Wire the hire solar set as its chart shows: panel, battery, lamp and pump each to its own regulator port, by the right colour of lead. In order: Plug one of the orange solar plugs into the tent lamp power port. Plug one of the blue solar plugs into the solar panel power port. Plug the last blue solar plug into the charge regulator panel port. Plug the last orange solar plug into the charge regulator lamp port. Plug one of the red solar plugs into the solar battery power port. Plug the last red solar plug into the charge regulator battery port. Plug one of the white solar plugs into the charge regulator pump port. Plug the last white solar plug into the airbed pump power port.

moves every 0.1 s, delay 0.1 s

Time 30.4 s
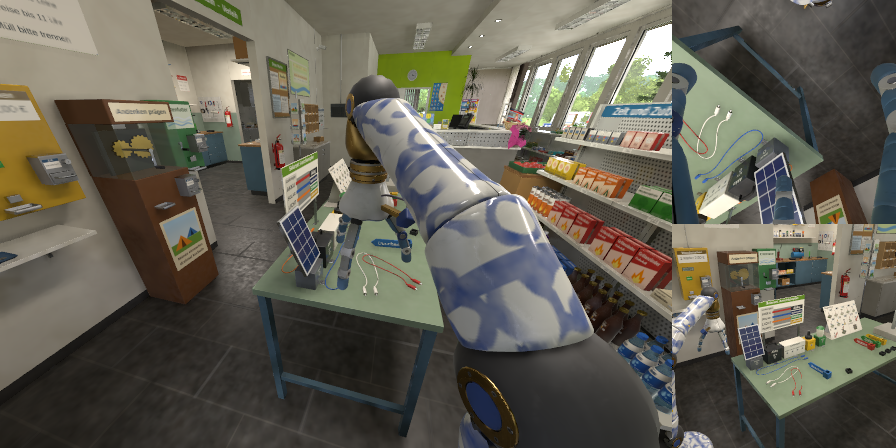C526 R513560339500600501400500500142t500418647i571541647m429541647e533540273

hold
B501502500
B502507500
B505515500
B507523500
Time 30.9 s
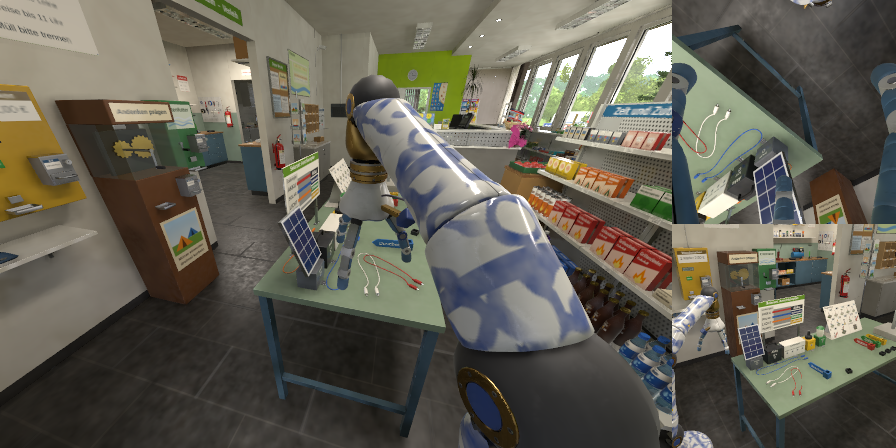C526 R513560339500600501400500500142t500418647i571541647m429541647e534540272

B510530500
B512536499
B514542499
B515548500
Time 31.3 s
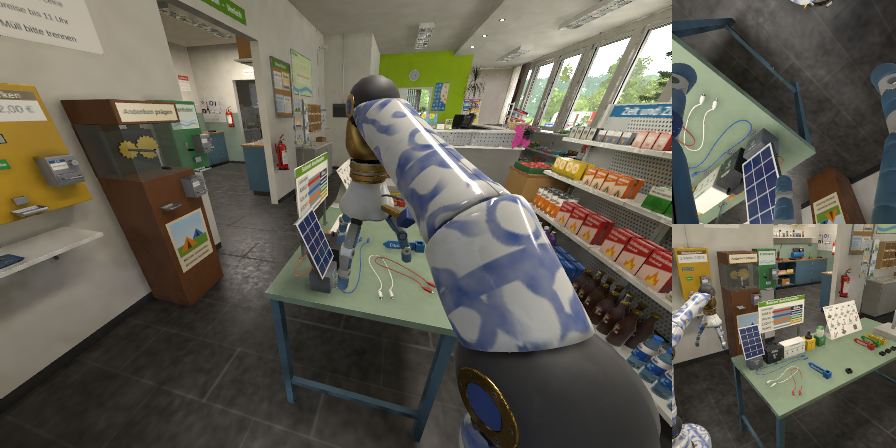C526 R513560339500600501400500500142t500418647i571541647m429541647e535540272

B517553500
B519558499
B520561499
B520564500
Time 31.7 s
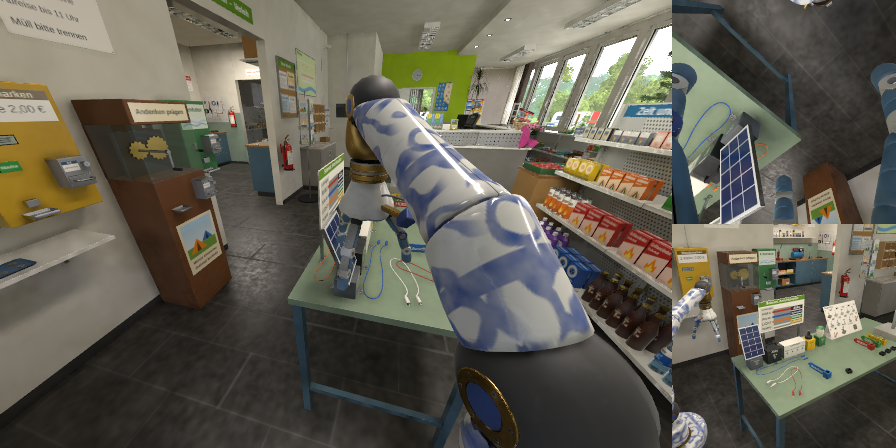C526 R513560339500600501400500500142t500418647i571541647m429541647e536540271

B521566500
B522567499
B522567499
B521566500
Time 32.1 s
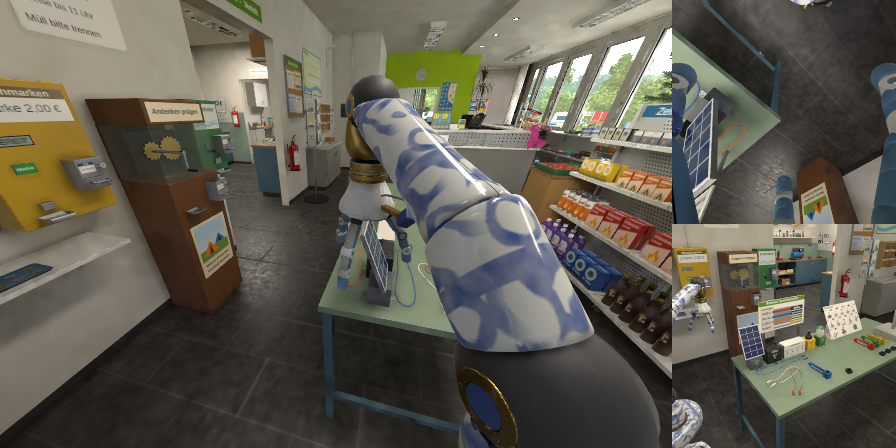C526 R513560339500600501400500500142t500418647i571541647m429541647e537540271

B521565500
B520562499
B519558499
B518554500
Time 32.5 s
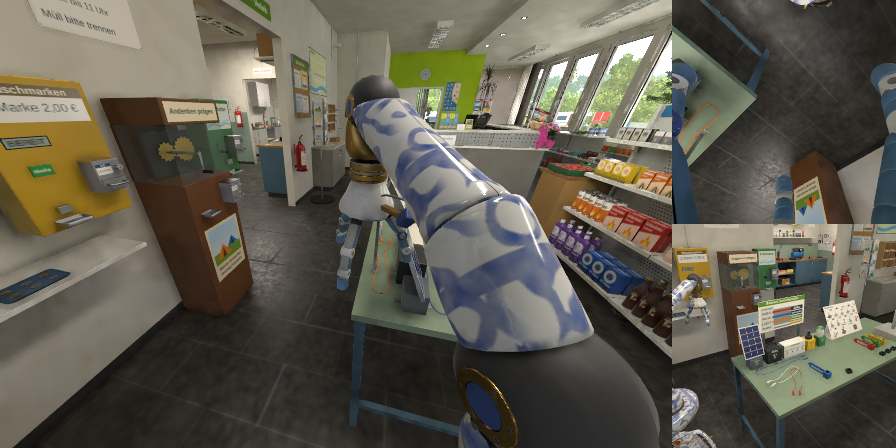C526 R513560339500600501400500500142t500418647i571541647m429541647e536540272

B516550500
B514545499
B512538499
B511531500
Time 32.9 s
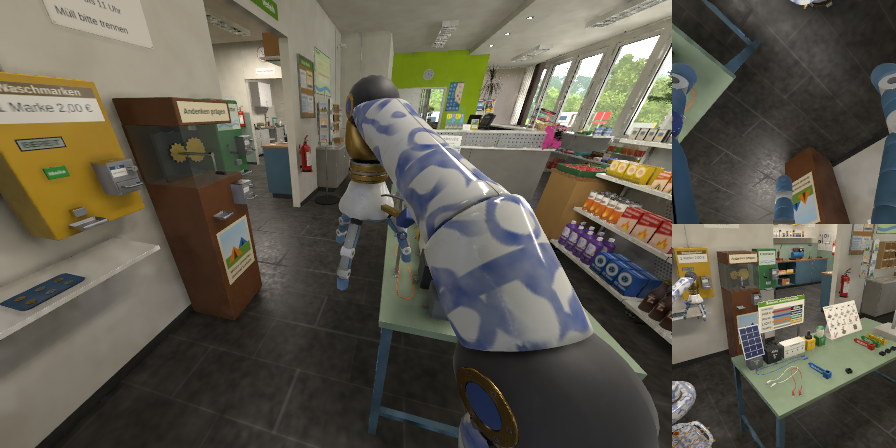C526 R513560339500600501400500500142t500418647i571541647m429541647e535540272

B508524500
B505517500
B503510500
hold
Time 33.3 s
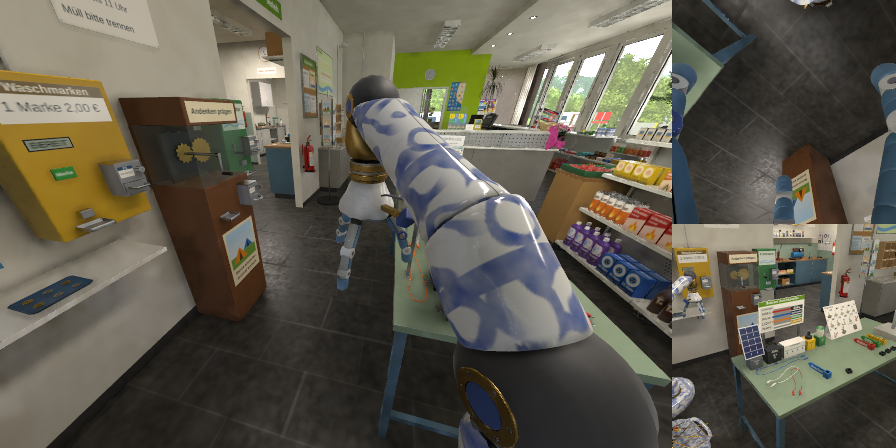C526 R513560339500600501400500500142t500418647i571541647m429541647e534540273

hold
hold
hold
hold
hold
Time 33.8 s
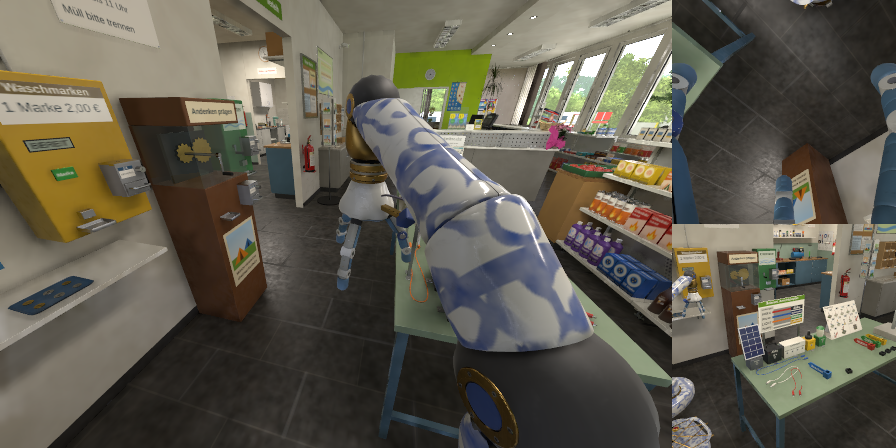C526 R513560339500600501400500500142t500418647i571541647m429541647e533540273

hold
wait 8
R502501502500507500500t500505500i496498500m504498500
R504502505500515499500t500510500i491495500m509495500
R507504509500523499500t500512500i490494500m510494500
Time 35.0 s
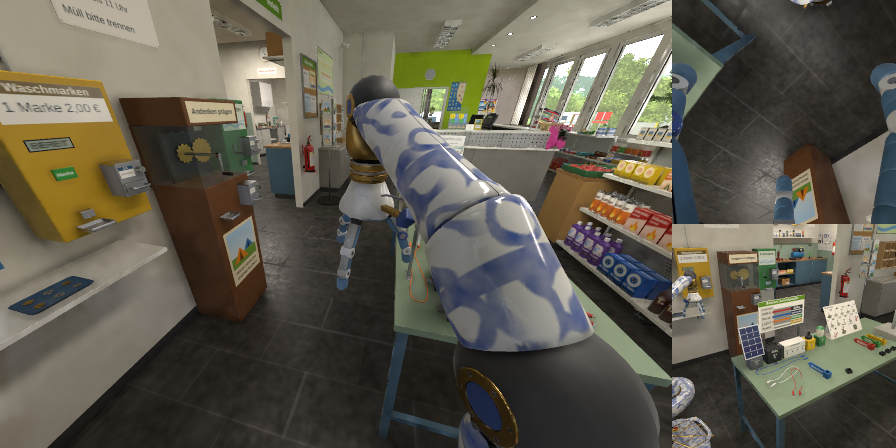C526 R514560339500600501400500504142t500419647i570540647m430540647e533540273

R509505511501529499500t500510500i491495500m509495500
R511506514501532499500t500507500i491495500m509495500
R513507517501532498500t500505500i491495500m509495500
R516509521501532498500t500505500i491495500m509495500
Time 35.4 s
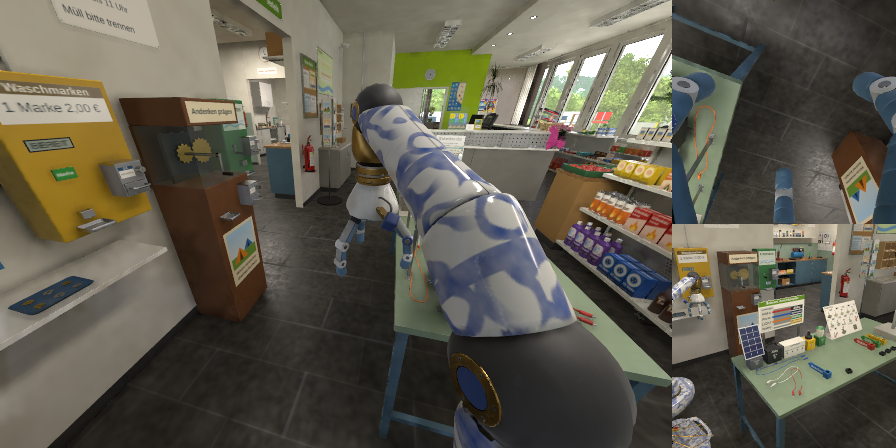C526 R517562344502600501410501544118t500433647i558534647m442534647e533540276

R518510522502532499500t500506500i491495500m509495500
R520512524502532499500t500507500i491494500m509494500
R521513525502532499500t500508500i491494500m509494500
R521515525502532498500t500508500i490494499m510494499
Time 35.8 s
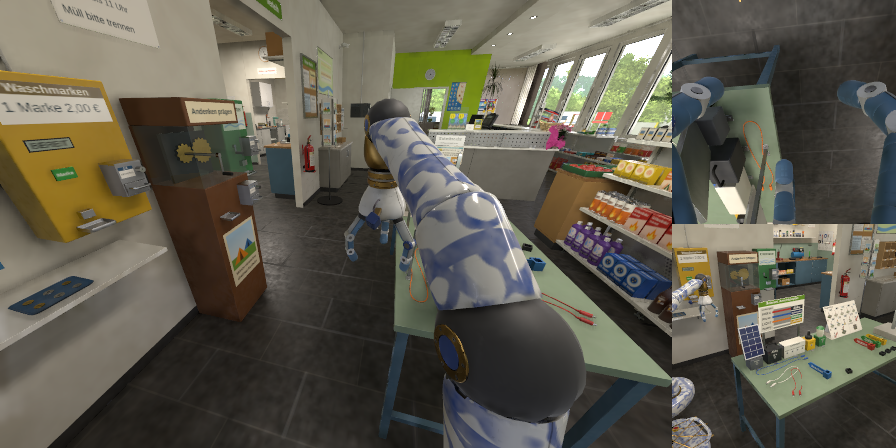C526 R525567354504600501441501581096t500440647i547527647m453527647e533542282

R520517524502532498500t500508499i490494494m510494494
R519520522503532499500t500508499i489494490m511494490
R519522521503531499500t500508500i489494487m511494487
R518524518503531499500t500511495i490495491m510495491
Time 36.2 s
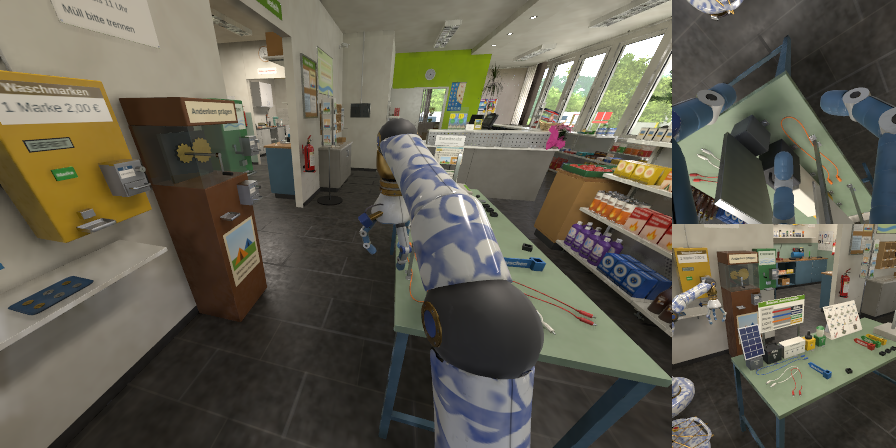C526 R534574364506600501487500599070t500450646i534519642m466519642e534545289

R517527517503532498500t500512491i491495495m509495495
R516528514504532498500t500511488i491495498m509495498
R515529513504532499500t500512490i495497499m505497499
R514529512504532499500t500509495i495497500m505497500
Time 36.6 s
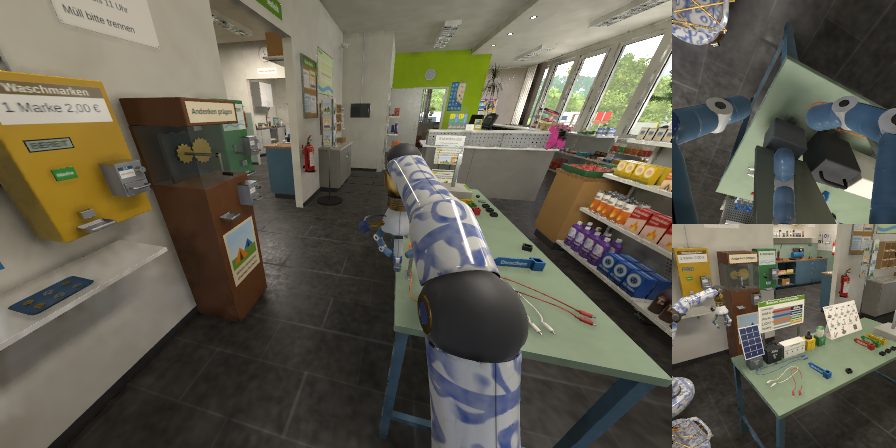C526 R542586371509600501534496594043t500464638i523513633m477513633e534546293

R514530512504532499500t500507498
R514530512504532499500t500505500
R515530512504532499500t500505500
R515530512505531499500t500506500
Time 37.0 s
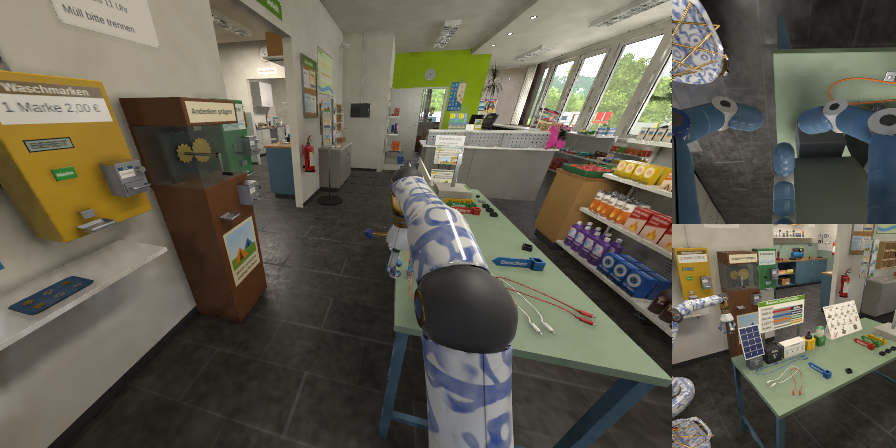C526 R548598376510599501570492571030t500473633i518511633m482511633e534548296

R515529512505531499500t500503499i498498499m502498499
R515529512505532499500t500505497i493496496m507496496
R515530513505532499500t500500499i499499499m501499499
R515529513505531499500t500501501i501501501m499501501
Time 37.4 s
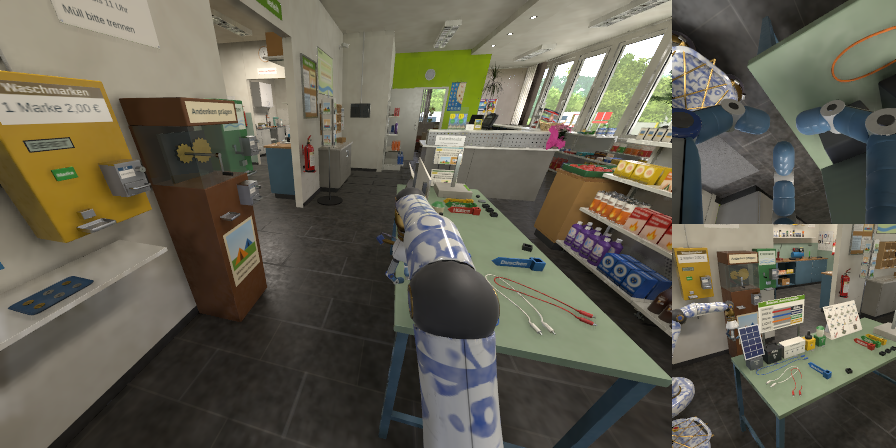C526 R555612382513599502596487523022t500480632i516509632m484509632e533550301

R515528514505531499500
R515528515506532499500t500500501
R515528515506532499500
R515526514506531499500
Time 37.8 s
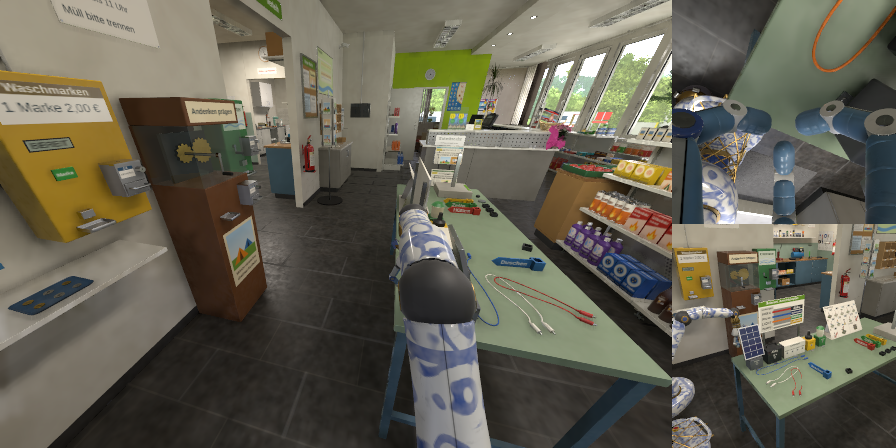C526 R562625388515599502596486474022t500480633i516510633m484510633e533555309

R514523514506531499500
R513520512506532499500
R511518511506531499500
R509514509505525499500
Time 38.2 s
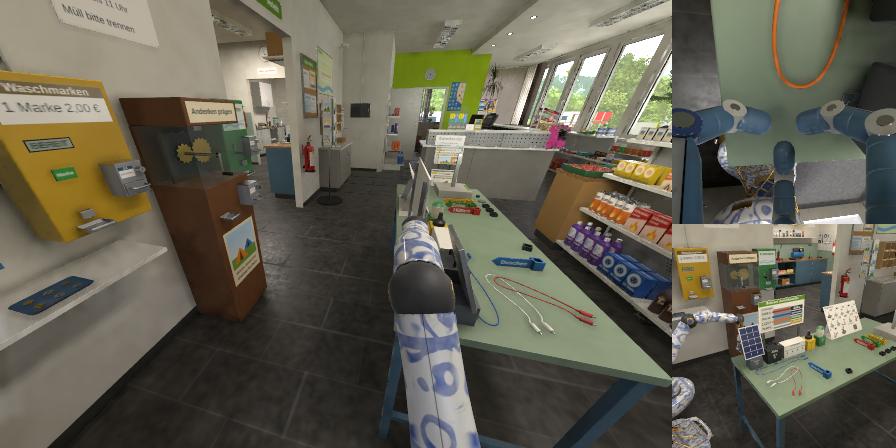C526 R569636394517599502572489432023t500480633i517510633m483510633e532562316

R507511507504517499500
R505508505503509499500
R503505503501503500500
hold
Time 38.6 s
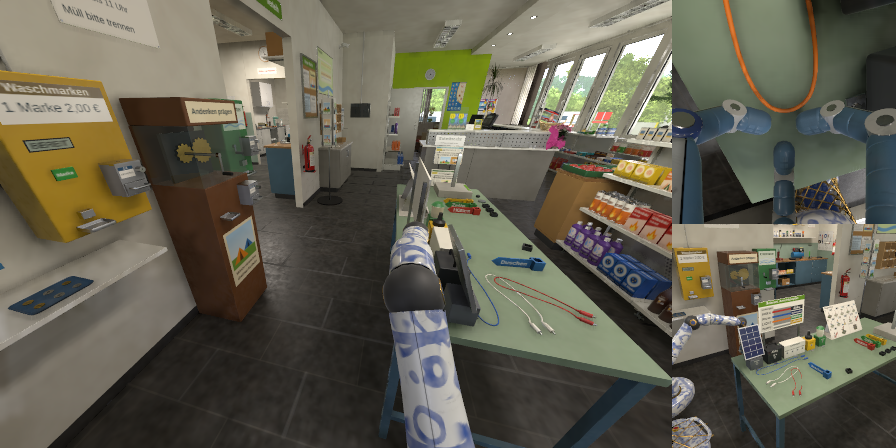C526 R572641398519598503551493414023t500480633i517510633m483510633e531566320

R501501501
R500500500
hold
hold
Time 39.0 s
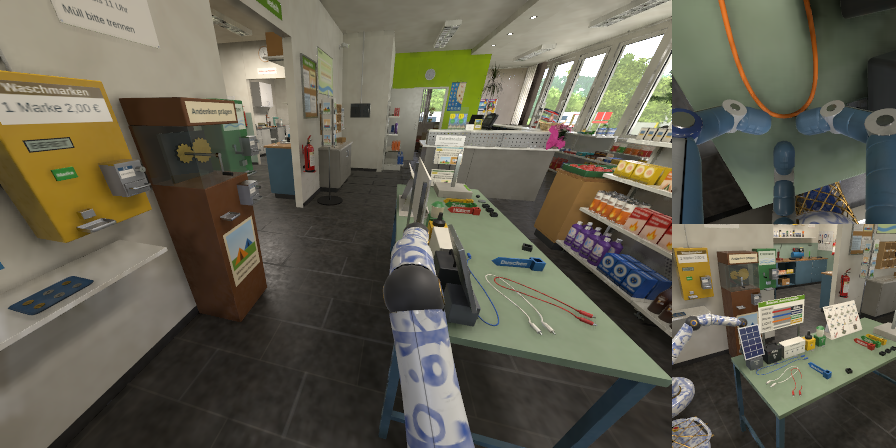C526 R572642398519598503550493414023t500480633i517510633m483510633e532567321

hold
R503502499499499504500
R505504497499498508500
R506508496499498507500
R504511496
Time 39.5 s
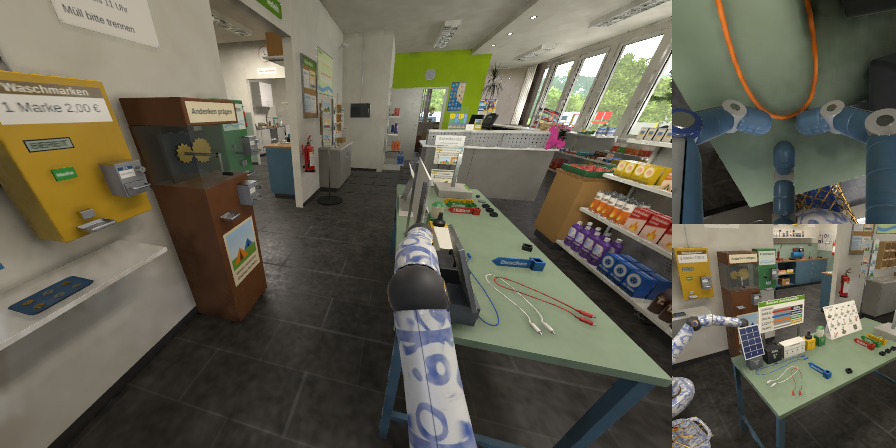C526 R573643397513599503552495415023t500480633i517510633m483510633e534567321

R503512498
R502510499
hold
hold
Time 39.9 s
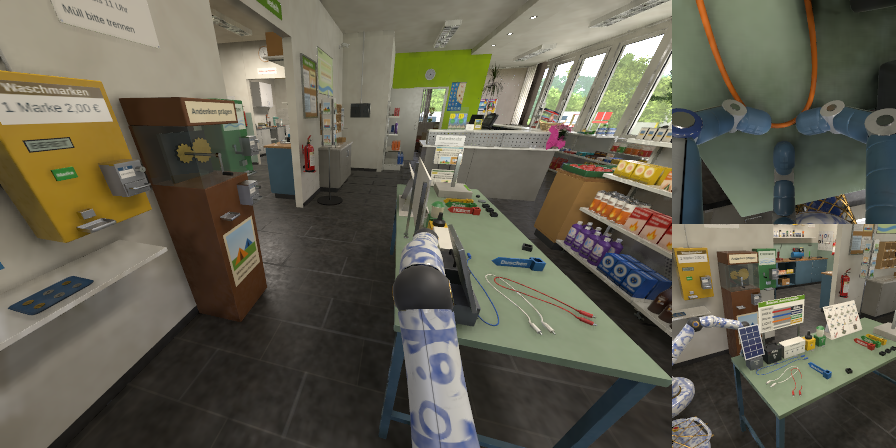C526 R575648396510599502553496415023t500480633i517510633m483510633e536568322

R500501500t500503500i498498500m502498500
Rt500505500i496497500m504497500
Ri496497500m504497500
Rt500504501i495498500m505498500
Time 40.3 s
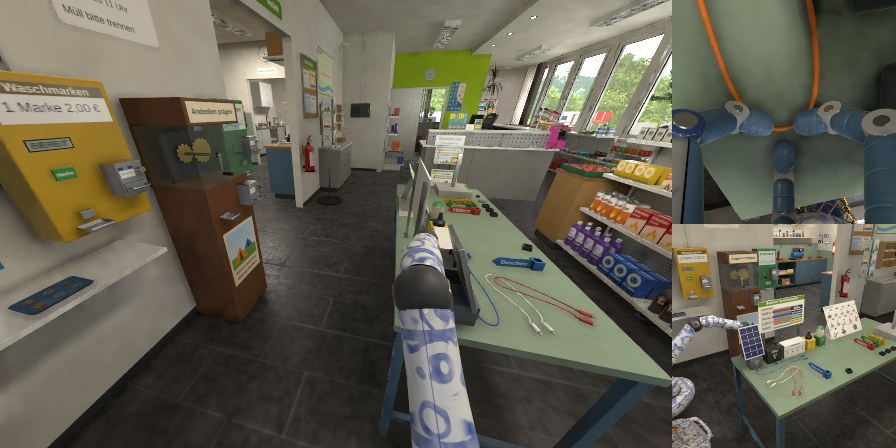C526 R574648397510599502553497415017t500483632i514508633m486508633e536568322

Rt500504501i495498500m505498500
Ri495498500m505498500
Rt500504500i495497500m505497500
Rt500505500i495497500m505497500
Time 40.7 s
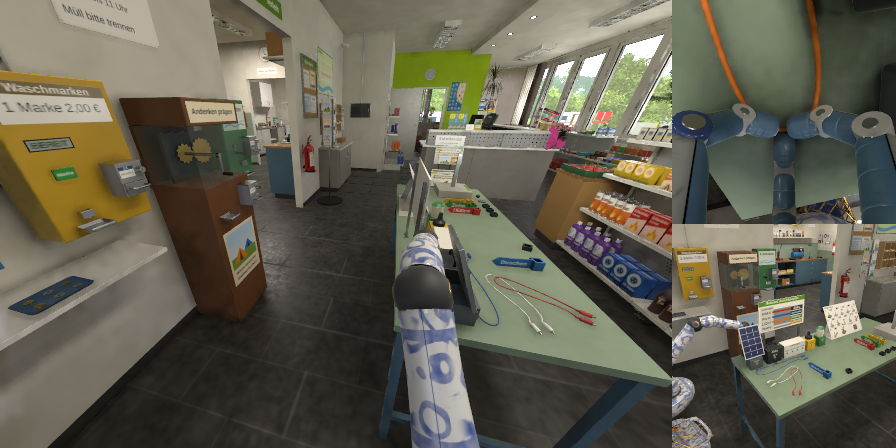C526 R574648397510599502553497415007t500487633i509505633m491506633e536568322

Rt500505500i495497500m505497500
Rt500500499i495497499m505497499
R500502500t500499499i494497499m501499499
Rt500503498i496498497m504498497
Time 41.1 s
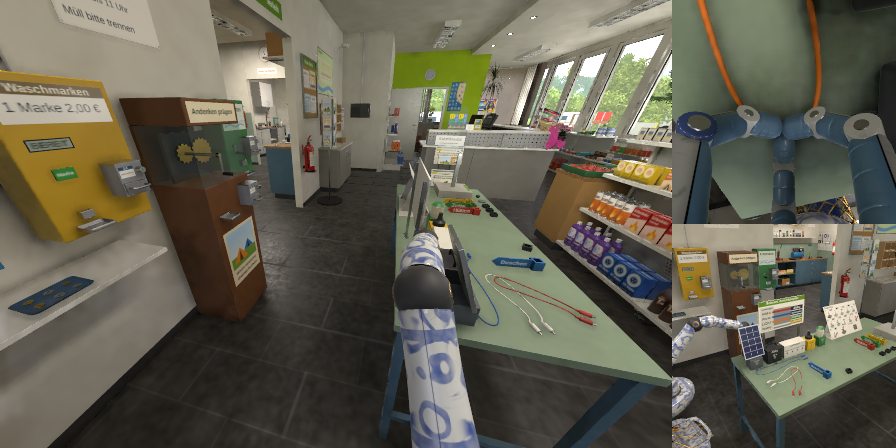C526 R575648396510599502553496415001t500489633i506503634m493503634e536568322

Rt500507497i493497494m507497494
Rt500509495i490495491m511495491
hold
hold
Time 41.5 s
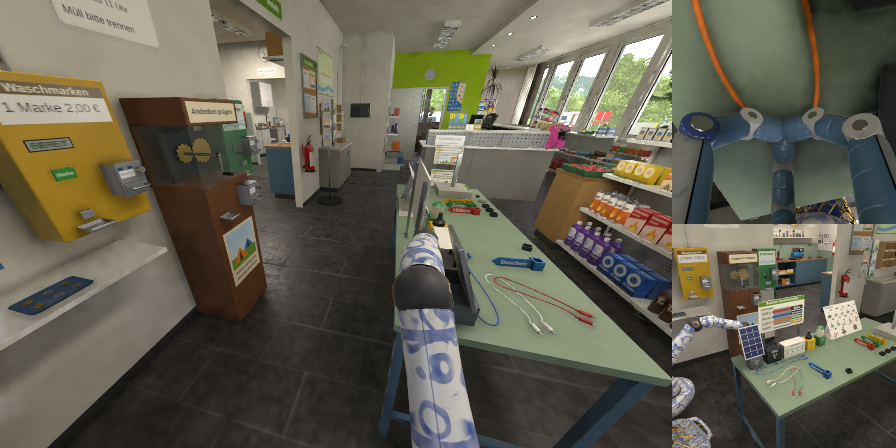C526 R575648396510599502553496415000t500492631i505502632m494502632e536568322

R500502500
hold
R499503500
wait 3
R500497500
R500490499
R499484497
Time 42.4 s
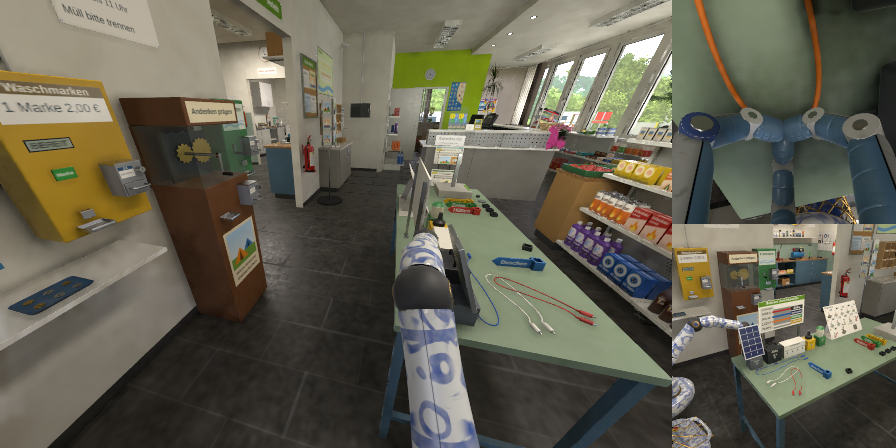C526 R575647396510599502553496415000t500492631i505503632m494502632e536568322

R499484495m510495493
R499490497
hold
hold
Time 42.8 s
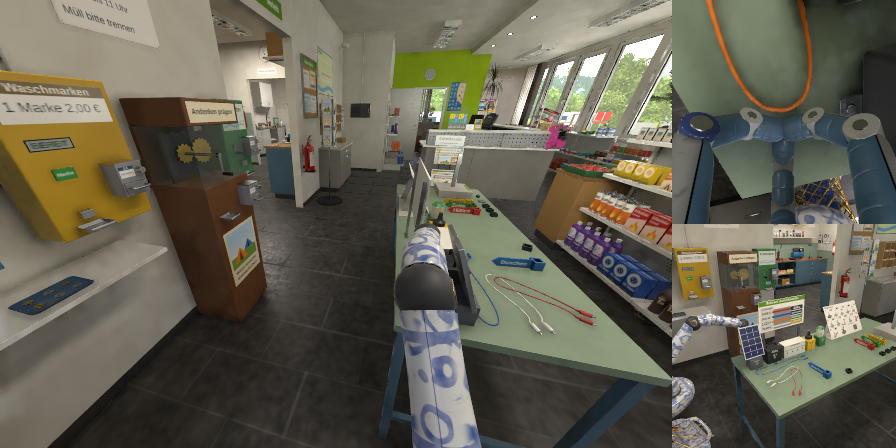C526 R574642395510599502553496415000t500492631i505503633m494502632e536565320

hold
R500500501500504501500t500504497i492496494m508496494
R499500502499507503500t500498499i500500497m500500497
R499502503499510504500t500491501i509505500m492505500
R499504503499511504500t500489502i512507500m489507501
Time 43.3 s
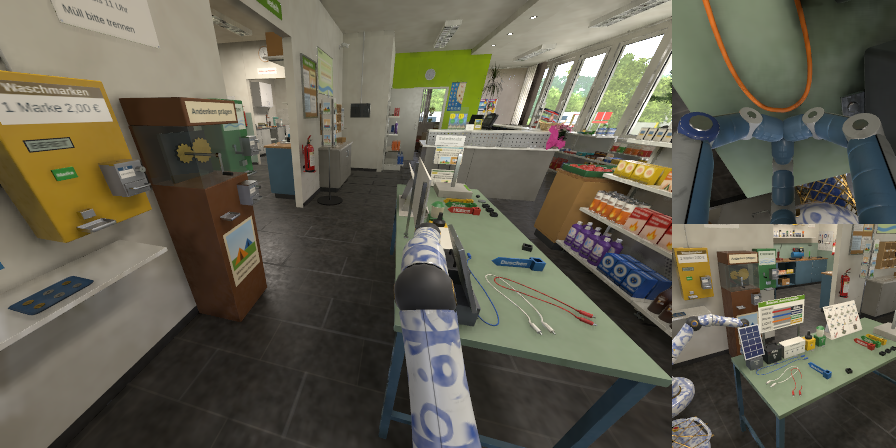C526 R574642395508600501548497413000t500491631i506503633m494502632e536567321

R499506503500510504500t500492501i510506501
R500508503500508504500t500496500
R500509502t500499500i502501500m498501500
R500510500500502501500
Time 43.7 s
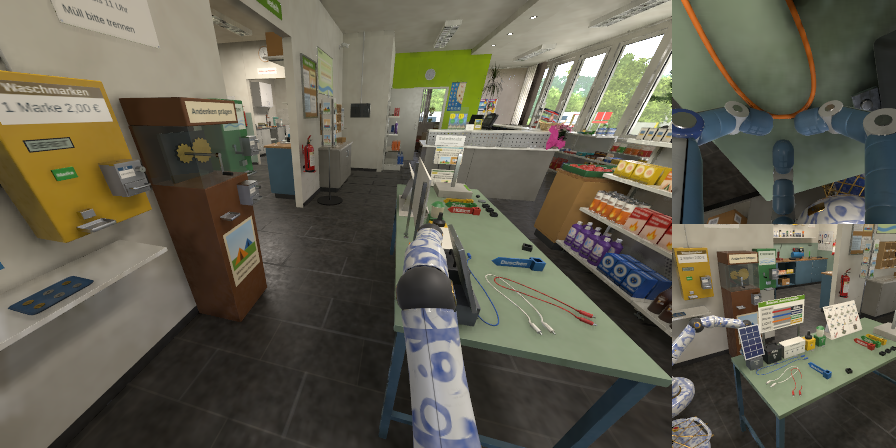C526 R573644397503600500535499406021t500481632i516509633m484509633e538570324

R500509500i499500500m501500500
R500507500500500500500t500501500
R500505500
R500505500
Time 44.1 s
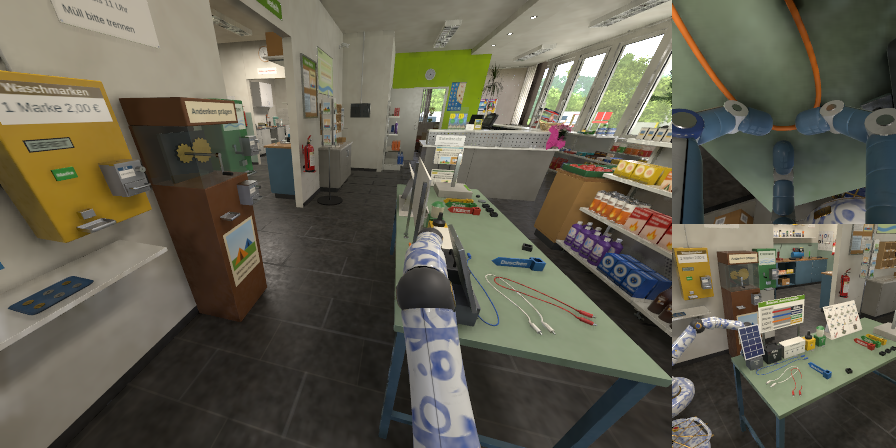C526 R573648397502600500534499406022t500481632i517509632m484509633e539571325

R500505499
R500505499
Ri499499501
hold
R500504499t500498502i501500501m498502500
R500501499t500497502
R500497500t500497502i501501501
R502497504t500497502i502501501
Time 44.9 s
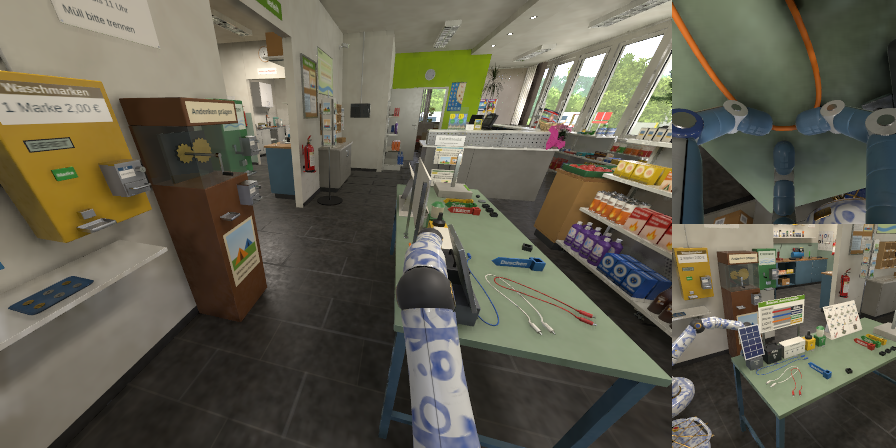C526 R573648397502600500534499406023t500481632i517509632m483510633e538571324

R504498507i501501500
R503501506t500500499
R501504502
R500505500t500501499
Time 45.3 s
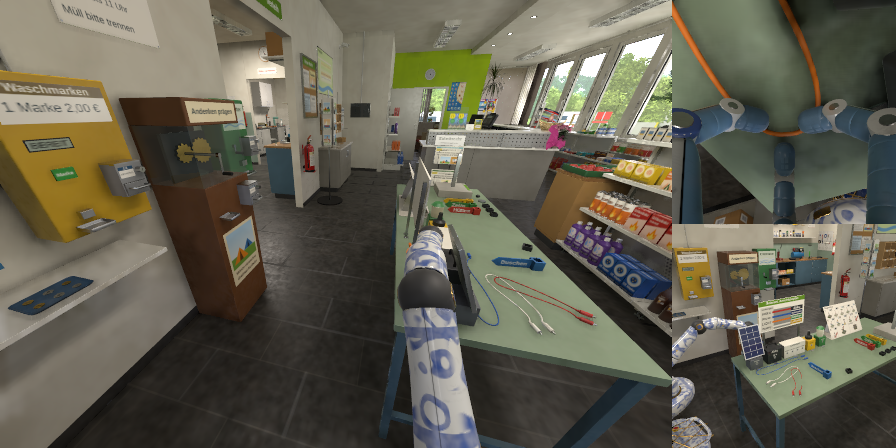C526 R574647399502600499534499406026t500478634i518510633m482511633e540573326

R500505500
R500504500
hold
Rt500504500i496498500m504497500
hold
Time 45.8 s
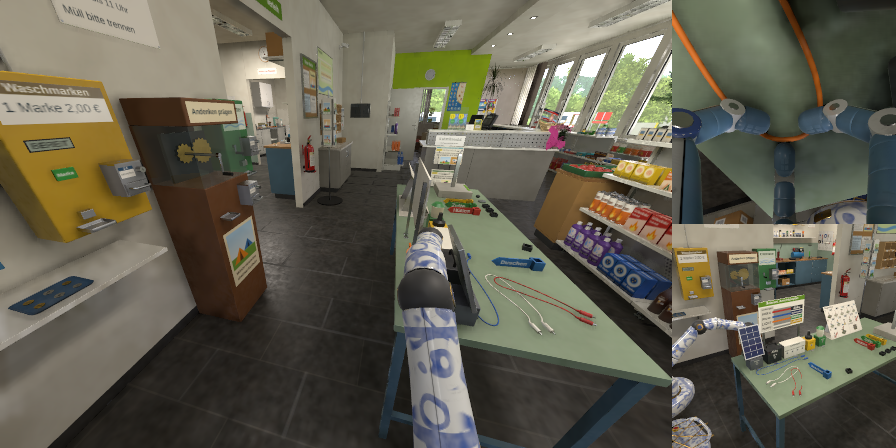C526 R574649399502600500534499406026t500479632i518511632m482511632e540573327

hold
Rt500503501i496498501m504498501
Rt500503501m504498501
Rt500503501i496498501
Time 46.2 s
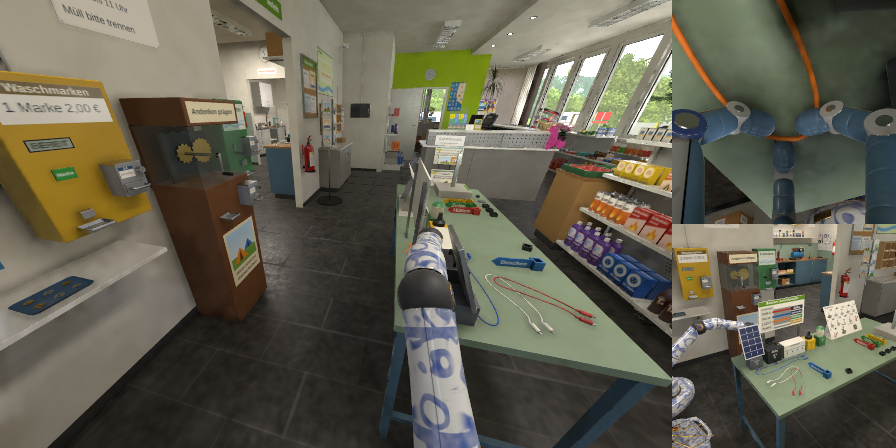C526 R575649399502600500534499406018t500483632i516509632m486508632e540573326

Rt500504500i495497500m504498500
Rt500504500m504498500
Rt500504500i496497500m504498500
Rt500504501i496498501m504498501
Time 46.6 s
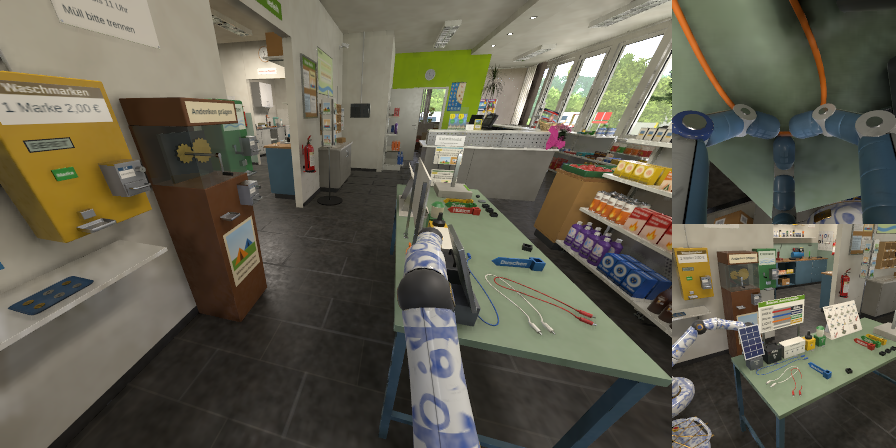C526 R574649399502600500534499406008t500488632i511506632m490506632e540573326

Rt500504501m504498501
Rt500504500i496498500m504497500
Rt500505500i495497500m504497500
Rt500500499m501499499
